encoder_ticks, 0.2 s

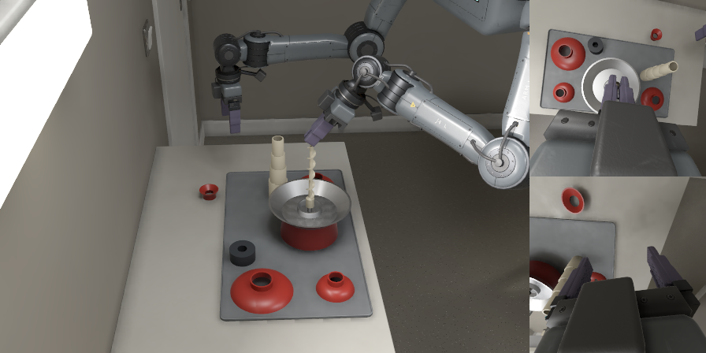R joints 19 3 10 76 -5 -95 -6, 536 -332 1041, 0 0 -100, 0 -100 0, 94. L joints 17 24 -64 120 15 -81 37, 415 1 1152, 57 -17 -80, -29 -96 0, 7. Torso joints 714. Base. Camera 850 1208 1918, -21 -80 -56, -96 27 -2
2265,2084,2167,2914,1989,962,1982,94,2243,2324,1317,3408,2224,1132,2469,7,714,0,0,2048

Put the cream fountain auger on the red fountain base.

2265,2084,2167,2914,1989,962,1982,94,2243,2328,1307,3394,2228,1150,2474,0,714,0,0,2048
